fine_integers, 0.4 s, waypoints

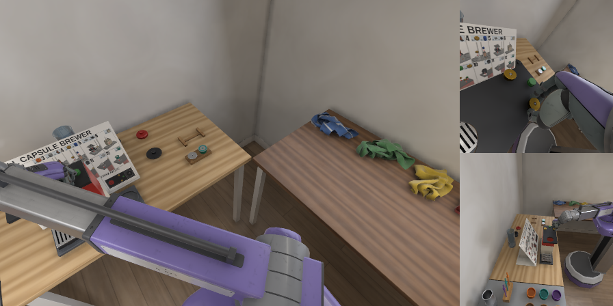R 625 358 304, 0 0 -100, 38 -93 0, 20, tips 14 30 121, 24 65 123, 6 65 122, -8 28 65, -17 31 57. Base. Camera 21 129 894, 55 -36 -75, -55 -84 0
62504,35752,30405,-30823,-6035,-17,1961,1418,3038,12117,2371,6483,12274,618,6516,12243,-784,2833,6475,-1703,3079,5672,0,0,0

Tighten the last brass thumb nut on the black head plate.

62543,35922,30402,-30352,-7903,117,2164,1420,2941,12117,2372,6602,12279,619,6630,12245,-881,2833,6475,-1653,3095,5741,5,-4,0
